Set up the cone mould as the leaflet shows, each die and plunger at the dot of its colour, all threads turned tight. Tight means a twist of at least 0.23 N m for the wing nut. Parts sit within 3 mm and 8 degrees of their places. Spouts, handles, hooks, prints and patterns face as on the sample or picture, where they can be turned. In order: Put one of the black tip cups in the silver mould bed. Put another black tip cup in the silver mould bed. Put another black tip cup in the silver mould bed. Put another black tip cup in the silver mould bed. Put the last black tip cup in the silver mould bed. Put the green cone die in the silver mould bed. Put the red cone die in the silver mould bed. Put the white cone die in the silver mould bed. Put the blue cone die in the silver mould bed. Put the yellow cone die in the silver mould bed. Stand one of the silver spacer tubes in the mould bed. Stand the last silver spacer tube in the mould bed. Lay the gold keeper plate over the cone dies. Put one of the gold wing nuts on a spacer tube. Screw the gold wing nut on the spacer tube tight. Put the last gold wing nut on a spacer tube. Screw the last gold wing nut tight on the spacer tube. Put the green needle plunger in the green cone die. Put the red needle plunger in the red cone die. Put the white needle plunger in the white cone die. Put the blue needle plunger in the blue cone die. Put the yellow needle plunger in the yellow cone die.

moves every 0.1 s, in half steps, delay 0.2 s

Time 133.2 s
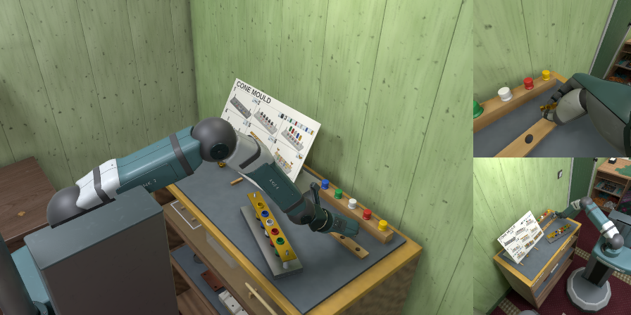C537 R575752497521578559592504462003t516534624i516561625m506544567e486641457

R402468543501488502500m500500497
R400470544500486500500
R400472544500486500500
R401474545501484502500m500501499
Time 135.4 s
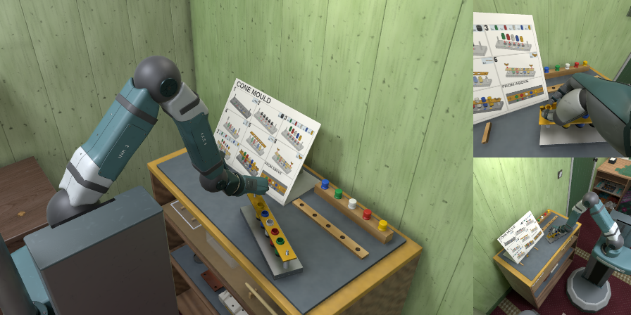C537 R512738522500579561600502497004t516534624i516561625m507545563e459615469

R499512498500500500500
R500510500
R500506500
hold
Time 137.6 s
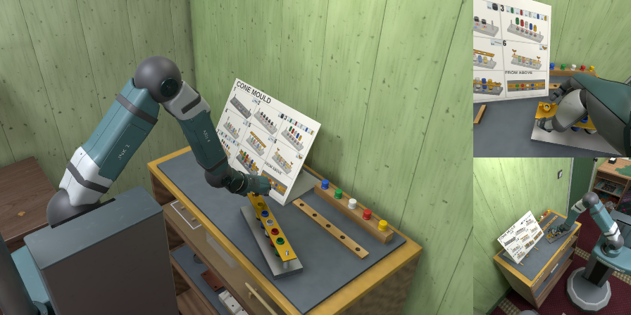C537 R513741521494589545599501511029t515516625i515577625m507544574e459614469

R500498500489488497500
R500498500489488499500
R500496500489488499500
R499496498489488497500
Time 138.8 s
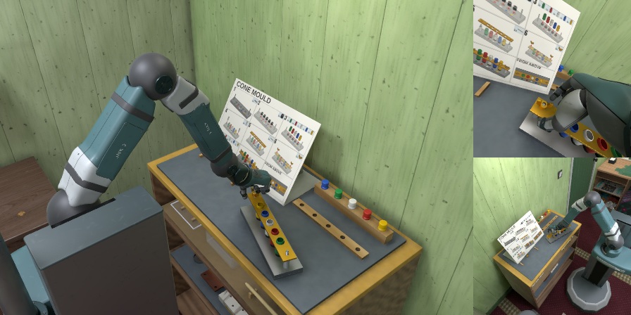C537 R512740519492597522594500535029t515516625i515577625m507544574e457612468

R497498499491488497500
R497500499491488497500
R500500500492488496500
R497500499492488494500
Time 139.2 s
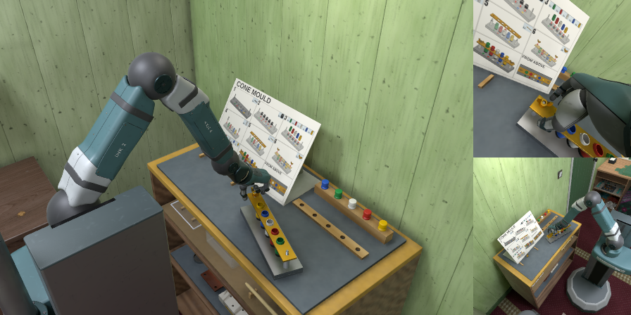C537 R512739518493599515590500543029t515516625i515577625m507544574e456612467

R497500499492486494500
R497498499492486496500
R497500499492488496500
R497500499492488496500
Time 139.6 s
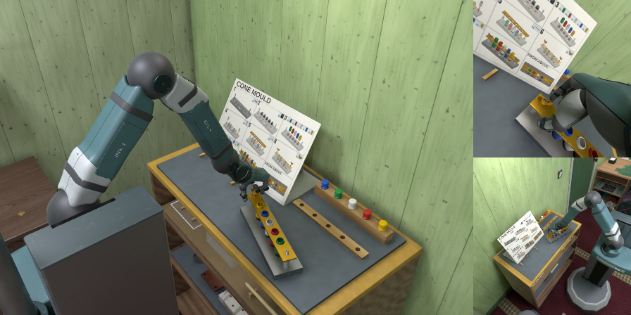C537 R512740518495600508586500551029t515516625i515577625m507544574e456612468

R497500499492486494500
R497498499492486494500
R495498497494488495500
R488500489497494497500
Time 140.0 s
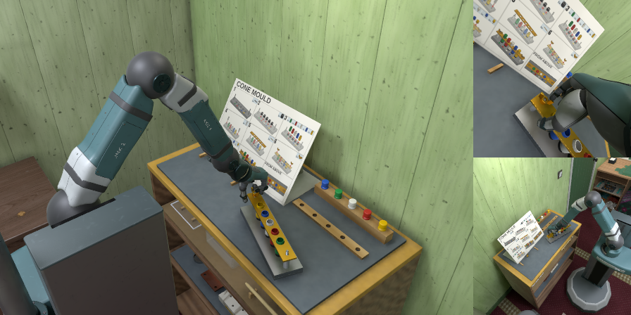C537 R511739517498600502581500559029t515516625i515577625m507544574e456612468

R481500479
R473500479
R467500489500498500500
R466502506498494501500
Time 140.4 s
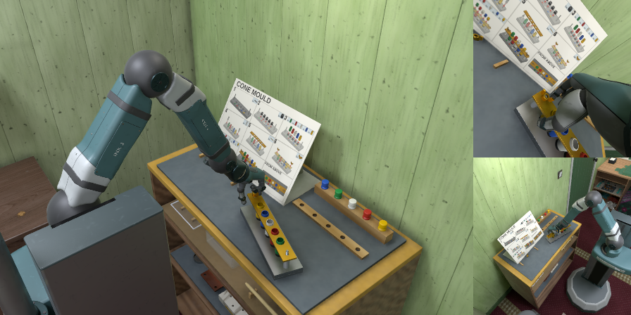C537 R509739514501600500578499562030t515516625i515579625m507544574e454610466

R473502521498492501500i500497500
R487500531500492500500i500497500
R499500536
R515500535i501499500
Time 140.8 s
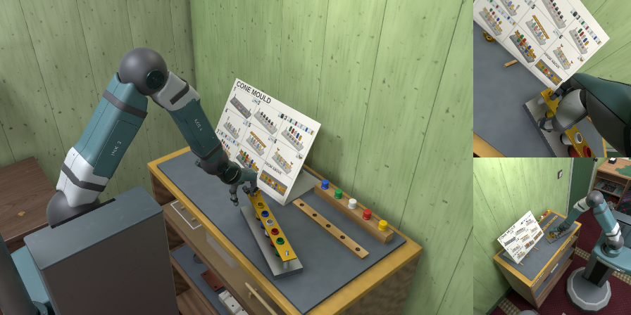C537 R503740516500600500576500565030t515516625i514577625m507544574e452609468

R529502525i501501500
R536502508500504500500i501503500
R533500492500506500500
R524500478500508500500i499504500
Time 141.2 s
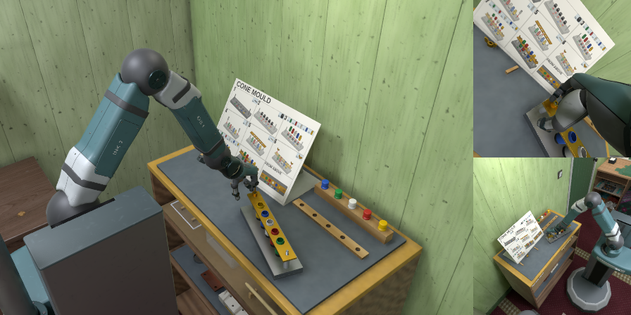C537 R507740522500600500575500566028t515516625i516574625m507544574e454612470

R513500467500508500500
R497500463
R484500467
R470500478
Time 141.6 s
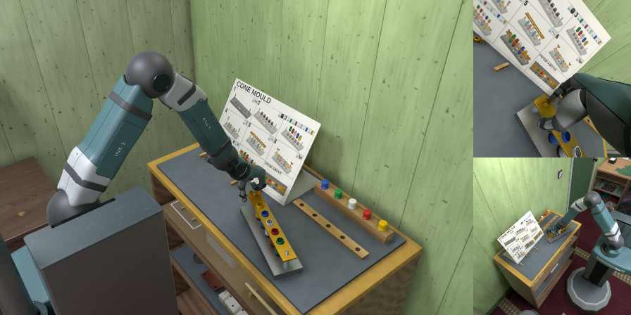C537 R511740517500600500578500562030t515516625i515579625m507544574e455611467

R466500492500496500500
R468500510500494500500i500497500
R474500525500492500500i500496501
R490500535500492500500
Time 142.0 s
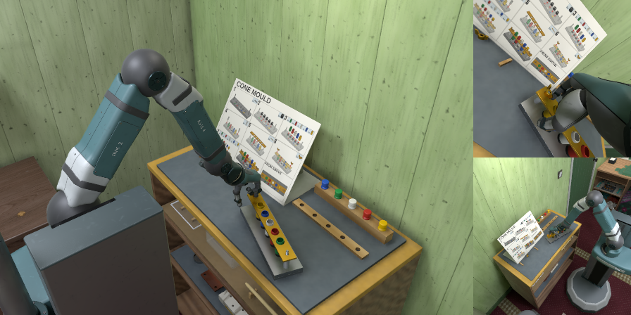C537 R505740514500600500577500563031t515516625i514580625m507544574e453609467

R503502537i501498500
R518502532
R527502521i501503500
R530500508500502500500
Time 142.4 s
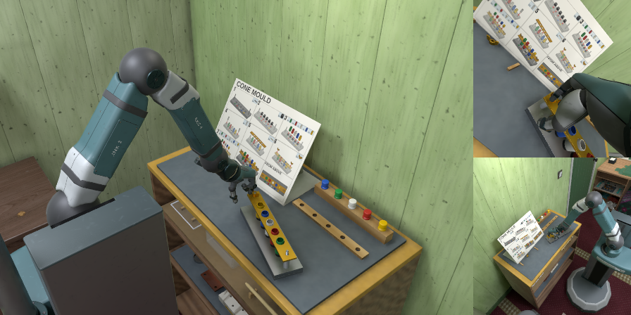C537 R504740520500600500575500566028t515516625i515574626m507544574e453611469

R523500499500504500500i500504500
Ri500504500
R501500502500500500500i499503500
R496498501i499503500
